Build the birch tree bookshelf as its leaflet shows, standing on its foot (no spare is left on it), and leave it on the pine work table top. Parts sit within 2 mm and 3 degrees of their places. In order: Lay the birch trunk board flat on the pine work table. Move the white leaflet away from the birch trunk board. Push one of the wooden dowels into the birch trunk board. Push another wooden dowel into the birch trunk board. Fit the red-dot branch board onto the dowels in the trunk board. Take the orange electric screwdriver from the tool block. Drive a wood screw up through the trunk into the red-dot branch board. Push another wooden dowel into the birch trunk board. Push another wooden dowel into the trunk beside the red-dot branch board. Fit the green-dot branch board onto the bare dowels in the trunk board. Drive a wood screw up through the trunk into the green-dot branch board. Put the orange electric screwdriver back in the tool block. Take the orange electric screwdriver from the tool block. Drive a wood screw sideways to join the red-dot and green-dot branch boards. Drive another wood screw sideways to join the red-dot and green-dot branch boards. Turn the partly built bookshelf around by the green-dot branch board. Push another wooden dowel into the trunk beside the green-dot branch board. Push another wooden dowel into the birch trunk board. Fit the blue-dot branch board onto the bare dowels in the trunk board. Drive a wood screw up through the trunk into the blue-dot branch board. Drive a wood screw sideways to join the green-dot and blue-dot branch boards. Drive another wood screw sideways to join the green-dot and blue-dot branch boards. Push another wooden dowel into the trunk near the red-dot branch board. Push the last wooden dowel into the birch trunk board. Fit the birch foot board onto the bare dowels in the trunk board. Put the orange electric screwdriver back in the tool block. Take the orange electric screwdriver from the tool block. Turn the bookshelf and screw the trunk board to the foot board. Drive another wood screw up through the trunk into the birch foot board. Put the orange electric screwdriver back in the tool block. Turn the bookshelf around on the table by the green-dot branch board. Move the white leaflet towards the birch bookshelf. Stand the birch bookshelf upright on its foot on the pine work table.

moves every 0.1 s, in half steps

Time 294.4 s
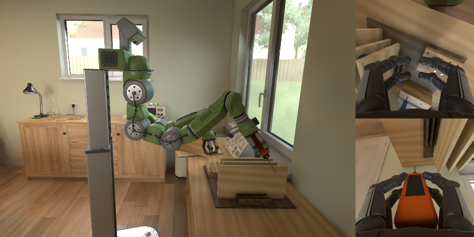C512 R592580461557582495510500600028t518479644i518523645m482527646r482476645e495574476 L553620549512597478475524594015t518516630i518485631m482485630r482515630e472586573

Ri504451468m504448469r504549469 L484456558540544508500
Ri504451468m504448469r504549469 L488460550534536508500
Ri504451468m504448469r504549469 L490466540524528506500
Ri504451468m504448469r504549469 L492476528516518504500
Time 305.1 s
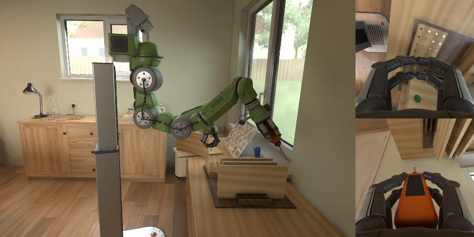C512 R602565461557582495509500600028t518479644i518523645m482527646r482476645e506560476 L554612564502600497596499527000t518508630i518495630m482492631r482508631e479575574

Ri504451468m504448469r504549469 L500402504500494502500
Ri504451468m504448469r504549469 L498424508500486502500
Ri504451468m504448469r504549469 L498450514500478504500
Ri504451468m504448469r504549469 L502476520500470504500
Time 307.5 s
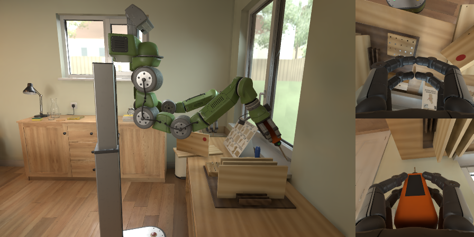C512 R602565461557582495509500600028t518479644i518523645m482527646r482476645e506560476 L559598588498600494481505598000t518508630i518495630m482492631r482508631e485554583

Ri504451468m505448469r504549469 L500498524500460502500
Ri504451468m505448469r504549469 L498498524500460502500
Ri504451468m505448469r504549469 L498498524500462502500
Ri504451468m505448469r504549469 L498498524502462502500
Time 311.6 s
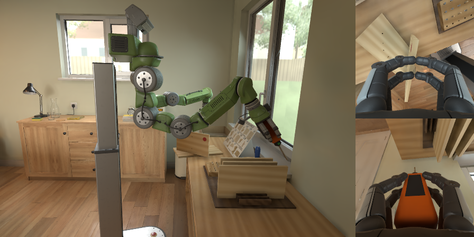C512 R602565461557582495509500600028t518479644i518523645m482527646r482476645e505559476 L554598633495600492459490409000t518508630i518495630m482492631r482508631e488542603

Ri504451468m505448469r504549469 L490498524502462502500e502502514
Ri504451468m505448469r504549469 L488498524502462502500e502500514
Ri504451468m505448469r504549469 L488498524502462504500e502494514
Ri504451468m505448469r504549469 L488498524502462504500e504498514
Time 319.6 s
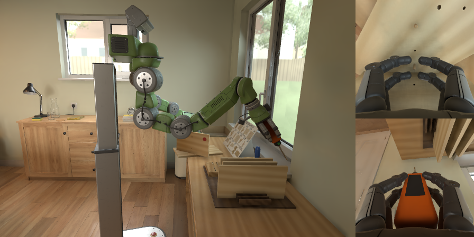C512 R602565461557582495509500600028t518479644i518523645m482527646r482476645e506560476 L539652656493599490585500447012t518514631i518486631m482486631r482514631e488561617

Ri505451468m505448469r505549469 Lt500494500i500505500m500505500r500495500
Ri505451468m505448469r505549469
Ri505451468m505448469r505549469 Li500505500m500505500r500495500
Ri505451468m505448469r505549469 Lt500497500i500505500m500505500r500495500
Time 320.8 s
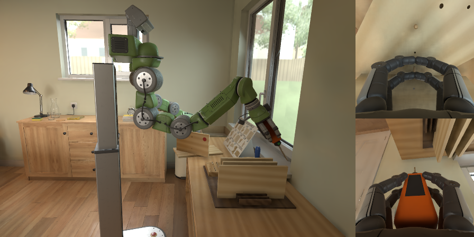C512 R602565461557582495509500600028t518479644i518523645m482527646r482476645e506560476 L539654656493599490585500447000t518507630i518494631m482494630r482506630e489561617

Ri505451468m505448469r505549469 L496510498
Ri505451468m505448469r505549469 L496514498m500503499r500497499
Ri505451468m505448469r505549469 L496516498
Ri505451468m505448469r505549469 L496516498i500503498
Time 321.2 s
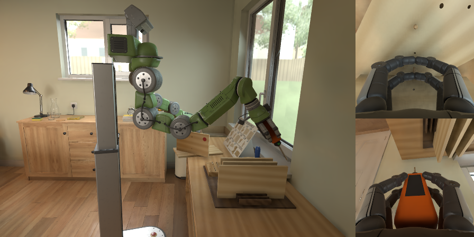C512 R602565461557582495509500600028t518479644i518523645m482527646r482476645e506560476 L539655656494599490585500447000t518507630i518494631m482494629r482506629e489560618

Ri505451468m505448469r505549469 Lm500503500r500498500
Ri505451468m505448469r505549469 Lt500499499
Ri505451468m505448469r505549469
Ri505451468m505448469r505549469 Lm500502501
Ri505451468m505448469r505549469
Ri505451468m505448469r505549469 L496506500
Ri505451468m505448469r505549469 L496492500
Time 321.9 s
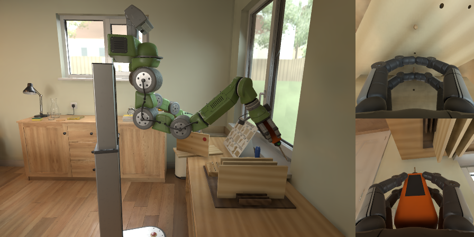C512 R602565461557582495509500600028t518479644i518523645m482527646r482476645e506560476 L539655656493599490585500447000t518507630i518494630m482494629r482506629e490560618

Ri505451468m505448469r505549469 L498476502r500499501
Ri505451468m505448469r505549469 L500458504
Ri505451468m505448469r505549469 L500440506r500498499e494488496
Ri505451468m505448469r505549469 L500430506e496486498
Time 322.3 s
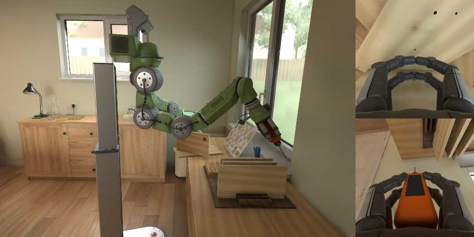C512 R602565461557582495509500600028t518479644i518523645m482527646r482476645e505560476 L540645658494599490585500447000t518507630i518494630m482493630r482506630e487560617

Ri505451468m505448469r505549469e500498500 L502418508e498478500
Ri505451468m505448469r505549469 L504412508
Ri505451468m505448469r505549469 L506406510i500502498
Ri505451468m505448469r505549469 L504404510
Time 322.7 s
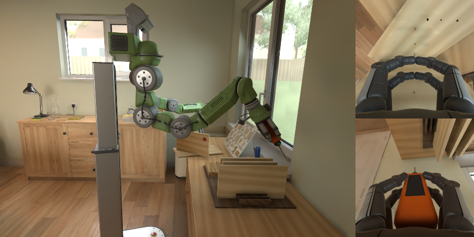C512 R602565461557582495509500600028t518479644i518523645m482527646r482476645e505559476 L541627660494599490585500447000t518507630i518494630m482493630r482506630e486555616

Ri505451468m505448469r505549469 L504398510
Ri505451468m505448469r505549469 L504398510
Ri505451468m505448469r505549469 L504404510
Ri505451468m505448469r505549469 L504414508
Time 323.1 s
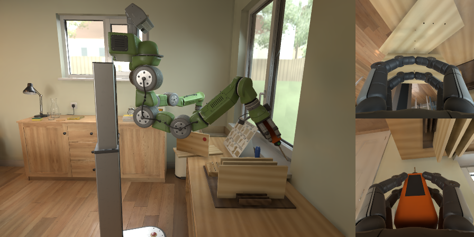C512 R602565461557582495509500600028t518479644i518523645m482527646r482476645e505559476 L542609662494599490585500447000t518507630i518494630m482493630r482506630e487544617

Ri505451468m505448469r505549469 L502432506
Ri505451468m505448469r505549469 L500452506t500499499
Ri505451468m505448469r505549469 L498472504
Ri505451468m505448469r505549469
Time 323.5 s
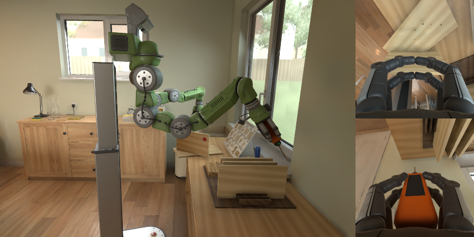C512 R602565461557582495509500600028t518479644i518523645m482527646r482476645e505559476 L543598663494599490585500447000t518507630i518494630m482493630r482506630e488538619

Ri505451468m505448469r505549469
Ri505451468m505448469r505549469
Ri505451468m505448469r505549469
Ri505451468m505448469r505549469 Lt500503503i500499502m500499502r500501502
Ri505451468m505448469r505549469 Lt500517513i500483514m500483514r500517514
Ri505451468m505448469r505549469 Lt500541520i500456520m500456520r500544520
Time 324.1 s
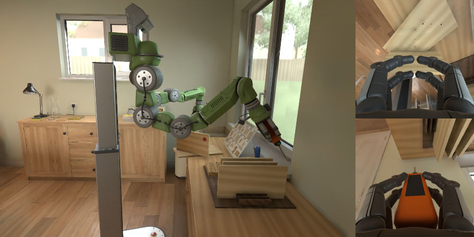C512 R602565461557582495509500600028t518479644i518523645m482527646r482476645e505559476 L543598663493599490585500447014t518516638i518486638m482486638r482514638e488537619

Ri505451468m505448469r505549469 Lt500558514i500443515m500439514r500562514
Ri505451468m505448469r505549469 Lt501547504i500450504r500549504
Ri505451468m505448469r505549469 Lt501527497
Ri505451468m505448469r505549469 Lt500513498i500484497m500487497r500513497
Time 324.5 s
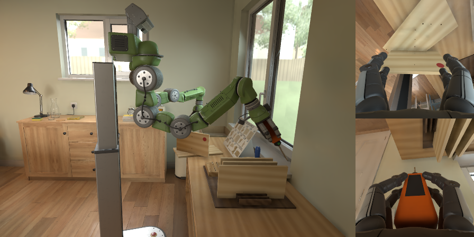C512 R602565461557582495509500600028t518479644i518523645m482527646r482476645e505559476 L543598663493599490585500447123t519570647i518431648m482431648r482569648e488537619

Ri505451468m505448469r505549469 Lt500506499m500493498
Ri505451468m505448469r505549469 Li500496499r500504499
Ri505451468m505448469r505549469 Lt500500499m500499499 B500499499
Ri505451468m505448469r505549469 Li500501500r500499500 B501491491
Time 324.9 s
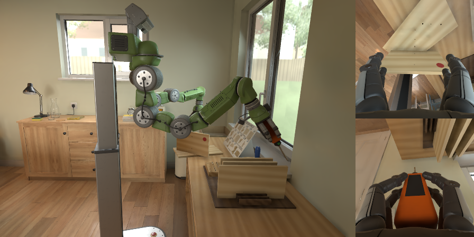C512 R602565461557582495509500600028t518479644i518523645m482527646r482476645e505559475 L543598663493599490585500447126t518574647i518426647m482426647r482574647e488537619

Ri505451468m505448469r505549469 L498498498 B502477479
Ri505451468m505448469r505549469 B502463465
Ri505451468m505448469r505549469 B502452455
Ri505451468m505448469r505549469 B502446449
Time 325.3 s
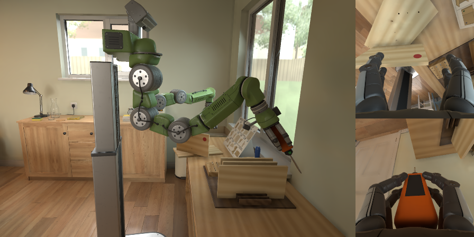C512 R599565428556582488520500598028t518479644i518523645m482527646r482476645e505559456 L563598635492599490579500438126t518574646i518426647m482426646r482574647e501537600

Ri505451468m505448469r505549469 B502444448
Ri505451468m505448469r505549469 B501448451
Ri505451468m505448469r505549469 B501457459
Ri505451468m505448469r505549469 B501470471
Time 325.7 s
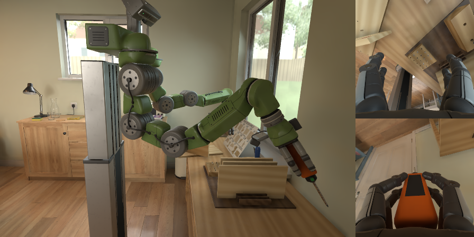C512 R590566384554582482533499594028t518479644i518523645m482527646r482476645e499559426 L581597595491599492570501428126t518574646i518426647m482426646r482574647e516537569

Ri505451468m505448469r505549469 B501485485
Ri505451468m505448469r505549469
Ri505451468m505448469r505549469
Ri505451468m505448469r505549469
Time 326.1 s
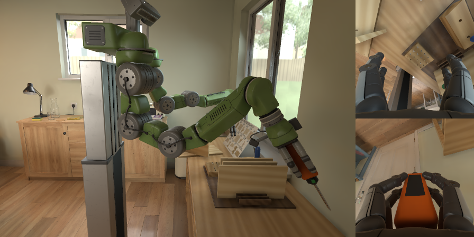C512 R588565383554582480534500594028t518479644i518523645m482527646r482476645e498559421 L583598593491599492569500427126t518574646i518426647m482426646r482574647e519537564

Ri505451468m505448469r505549469
Ri505451468m505448469r505549469
Ri505451468m505448469r505549469
Ri505451468m505448469r505549469
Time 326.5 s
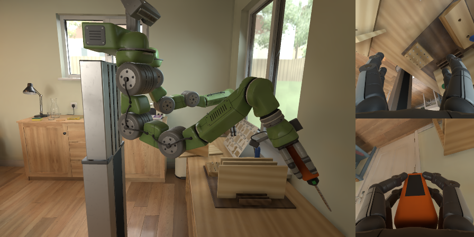C512 R588565382554582480535500594028t518479644i518523645m482527646r482476645e498559421 L583598592491599492569500427126t518574646i518426647m482426646r482574647e518537564

Ri505451468m505448469r505549469
Ri505451468m505448469r505549469
Ri505451468m505448469r505549469
Ri505451468m505448469r505549469 L498498498500502500500t500495500i500503499m500504500r500496499
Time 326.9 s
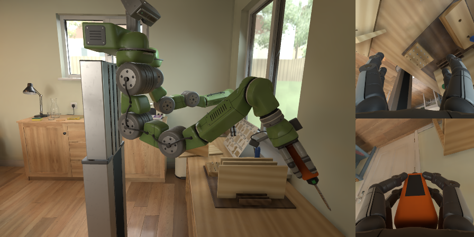C512 R588565382554582480535500594028t518479644i518523645m482527646r482476645e498559421 L583598593491599492569500427126t518574646i518426647m482426646r482574647e518537564

Ri505451468m505448469r505549469 L500494492500512498500t500490500i500509499m500510500r500491499
Ri505451468m505448469r505549469e502496500 L502488488498522498500t500487500i500511499m500512500r500489499e506508496
Ri505451468m505448469r505549469 L504486484498530496500t500489500i500511500m500511500r500488500e508506494
Ri505451468m505448469r505549469 L508486482498534496500t500492500i500512500m500511500r500487500e508500492
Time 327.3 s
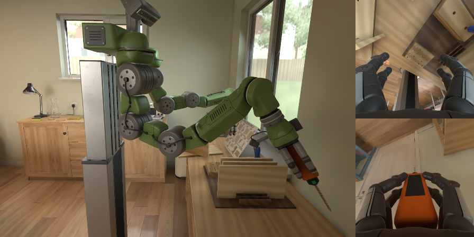C512 R588565382554582480535500594028t518479644i518523645m482527646r482476645e498559421 L584596590492599492555498417105t518560647i518439646m482440647r482560646e519538563

Ri505451468m505448469r505549469 L508488480496536496500t500495500i500513500m500512500r500487500e510498492
Ri505451468m505448469r505549469 L510488480496538496500t500496500i500512500m500512500r500488500e512500492
Ri505451468m505448469r505549469e504498498 L512488478498538496500t500495500i500512500m500512500r500487500e512500492
Ri505451468m505448469r505549469e502496500 L512490476498538496500t500493500i500512500m500512500r500487500e514500490
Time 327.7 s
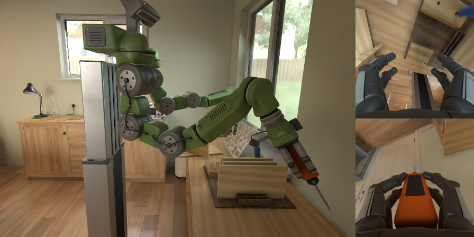C512 R588565382554582480535500594028t518479644i518523645m482527646r482476645e498559421 L587594585492599493530495405084t518554647i518454647m482454647r482545646e520538561

Ri505451468m505448469r505549469e502494500 L512492476498538498500t500492500i500512500m500512500r500488500e514500492
Ri505451468m505448469r505549469 L514494478496538498500t500491500i500512500m500512500r500488500
Ri505451468m505448469r505549469 L516494478496538496500t500490500i500512500m500512500r500488500
Ri505451468m505448469r505549469 L514496478498536496500t500490500i500512500m500512500r500488500
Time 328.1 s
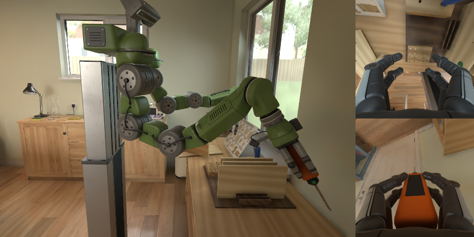C512 R588565382554582480535500594028t518479644i518523645m482527646r482476645e498559421 L591593581492599493503493400059t518542647i518468647m482467647r482531646e523538559

Ri505451468m505448469r505549469 L514498476498536496500t500490500i500512500m500512500r500488500
Ri505451468m505448469r505549469 L514500476498538496500t500488500i500505500m500505500r500495500
Ri505451468m505448469r505549469 L516502476498538496500t500488500i500505500m500505500r500495500
Ri505451468m505448469r505549469 L516502478498538496500t500488500i500504500m500504500
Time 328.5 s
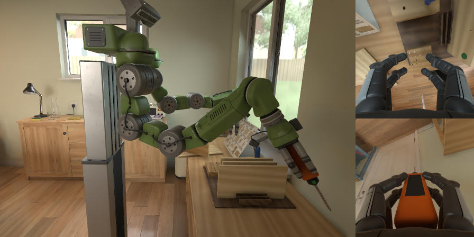C512 R588565382554582480535500594028t518479644i518523645m482527646r482476645e498559421 L595593576492600494475492403037t518528647i518476647m482476647r482523646e525539557

Ri505451468m505448469r505549469 L516504478498538496500t500497499i500507498m500508498r500493498
Ri505451468m505448469r505549469 L516506478498538496500t500499500i500501500m500501500r500499500
Ri505451468m505448469r505549469 L516506476498538496500t500496500i500500501m500501500
Ri505451468m505448469r505549469 L514506476498538498500t500488497i500513496m500513496r500488496
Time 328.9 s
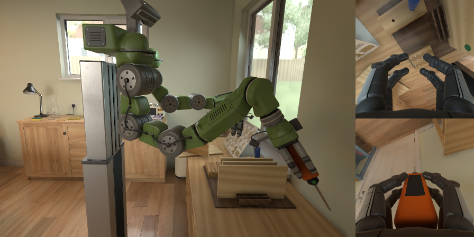C512 R588565382554582480535500594028t518479644i518523645m482527646r482476645e498559421 L599595571493600494449491414029t518523646i518479647m482480646r482520646e528540555

Ri505451468m505448469r505549469 L514506478498536498500t500499500i500500501m500499500r500501500
Ri505451468m505448469r505549469 L514508478498536496500t500500501
Ri505451468m505448469r505549469 L514506476498538496500t500503502i500493502m500493502
Ri505451468m505448469r505549469 L512506476498538496500
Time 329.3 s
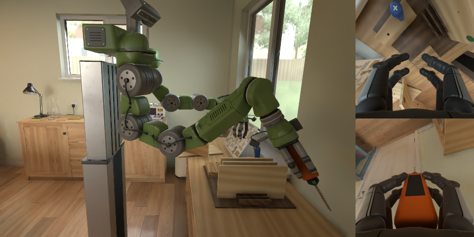C512 R588565382554582480535500594028t518479644i518523645m482527646r482476645e498559421 L602597567493600495430491429025t518521647i518481647m482480646r482519646e531541553

Ri505451468m505448469r505549469 L512506476498538496500r500502501
Ri505451468m505448469r505549469 L510506476498538496500
Ri505451468m505448469r505549469 L510504476498538496500
Ri505451468m505448469r505549469 L510502476498538498500
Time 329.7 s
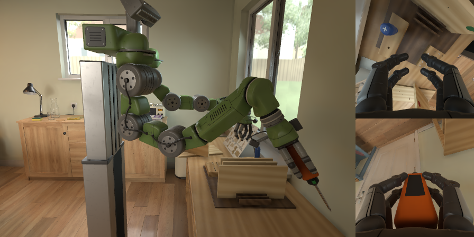C512 R588565382554582480535500594028t518479644i518523645m482527646r482476645e498559421 L605598561494600495411492455026t518521647i518479647m482480646r482521647e533542550

Ri505451468m505448469r505549469 L508502476498538498500
Ri505451468m505448469r505549469 L506500480498532496500
Ri505451468m505448469r505549469 L502500488500518498500
Ri505451468m505448469r505549469
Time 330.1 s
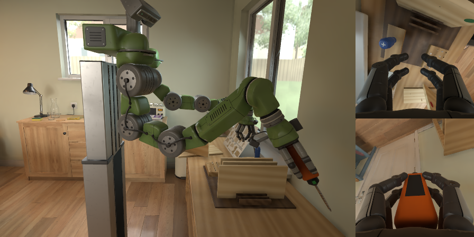C512 R588565382554582480535500594028t518479644i518523645m482527646r482476645e498559421 L607599557494600496404493472026t518521647i518479647m482480646r482521647e534542548

Ri505451468m505448469r505549469
Ri505451468m505448469r505549469
Ri505451468m505448469r505549469
Ri505451468m505448469r505549469
Ri505451468m505448469r505549469 L494498500
Ri505451468m505448469r505549469
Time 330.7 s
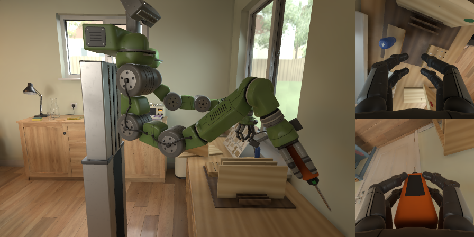C512 R588565382554582480535500594028t518479644i518523645m482527646r482476645e498559421 L607599557494600496404493472026t518521647i518479647m482480646r482521647e534542548

Ri505451468m505448469r505549469
Ri505451468m505448469r505549469
Ri505451468m505448469r505549469
Ri505451468m505448469r505549469
Ri505451468m505448469r505549469 L498498494498512498500
Ri505451468m505448469r505549469 L502500484498528498500
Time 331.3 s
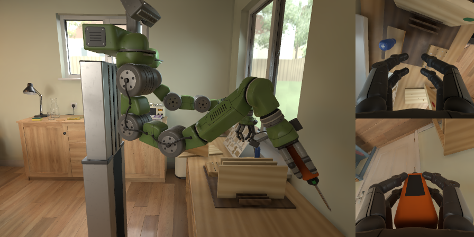C512 R588565382554582480535500594028t518479644i518523645m482527646r482476645e498559421 L607599557494600496403493475026t518521647i518479647m482480646r482521647e534542548

Ri505451468m505448469r505549469 L504500476498536498500
Ri505451468m505448469r505549469 L506498474500538496500
Ri505451468m505448469r505549469 L504496472500538496500
Ri505451468m505448469r505549469 L502496472498538498500
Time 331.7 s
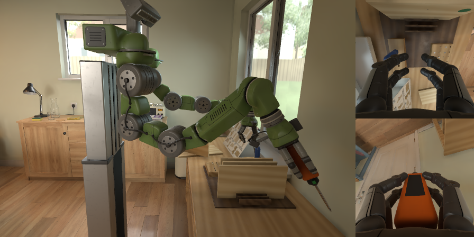C512 R588565382554582480535500594028t518479644i518523645m482527646r482476645e498559421 L609599550495600497400495505026t518521647i518479647m482480646r482521647e535543545

Ri505451468m505448469r505549469 L502496474498538498500
Ri505451468m505448469r505549469 L502498474498538498500
Ri505451468m505448469r505549469 L502498474500538498500
Ri505451468m505448469r505549469 L502498474500538498500
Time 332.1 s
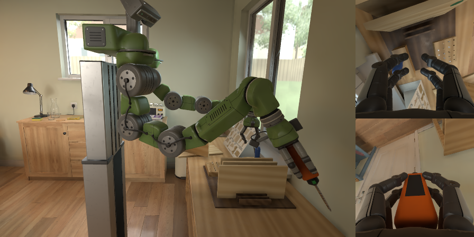C512 R588565382554582480535500594028t518479644i518523645m482527646r482476645e498559421 L610599545496600498406497533026t518521647i518479647m482480646r482521647e535543542

Ri505451468m505448469r505549469 L502500472498538498500
Ri505451468m505448469r505549469 L502498472498538496500
Ri505451468m505448469r505549469 L500500474500536496500
Ri505451468m505448469r505549469 L500502474500536498500
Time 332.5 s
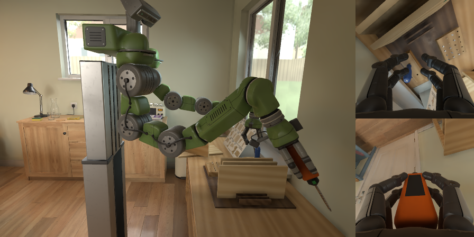C512 R588565382554582480535500594028t518479644i518523645m482527646r482476645e498559421 L611599539497600498418498557026t518521647i518479647m482480646r482521647e536544539

Ri505451468m505448469r505549469 L502504472500538498500
Ri505451468m505448469r505549469 L502504472500538498500
Ri505451468m505448469r505549469 L500506472498538498500
Ri505451468m505448469r505549469 L502506474498538498500
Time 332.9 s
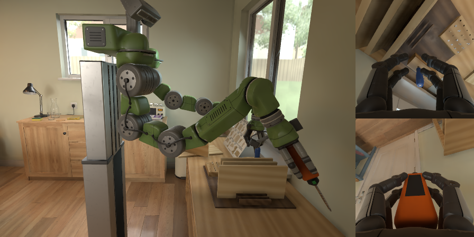C512 R588565382554582480535500594028t518479644i518523645m482527646r482476645e498559421 L612600533497600498437500578026t518521647i518479647m482480646r482521647e536544536

Ri505451468m505448469r505549469 L502510474500538498500
Ri505451468m505448469r505549469 L502510472500538498500
Ri505451468m505448469r505549469 L502512472500538498500
Ri505451468m505448469r505549469 L504512474500538496500
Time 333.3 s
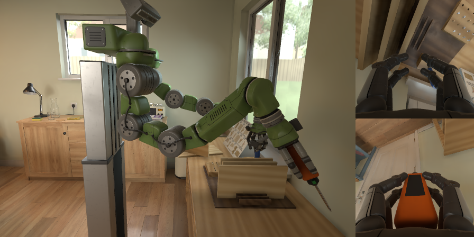C512 R588565382554582480535500594028t518479644i518523645m482527646r482476645e498559421 L614603527498600499462500592026t518521647i518479647m482480646r482521647e537544533

Ri505451468m505448469r505549469 L502516474500538498500
Ri505451468m505448469r505549469 L502516474500538498500
Ri505451468m505448469r505549469 L504516474500536498500
Ri505451468m505448469r505549469 L502516476500532498500
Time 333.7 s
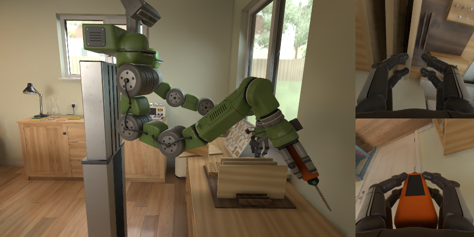C512 R588565382554582480535500594028t518479644i518523645m482527646r482476645e498559421 L615607522499600500485500599026t518521647i518479647m482480646r482521647e538544529

Ri505451468m505448469r505549469 L500510480500526498500
Ri505451468m505448469r505549469 L498506488500518498500
Ri505451468m505448469r505549469 L498504496500510498500
Ri505451468m505448469r505549469 L496500500
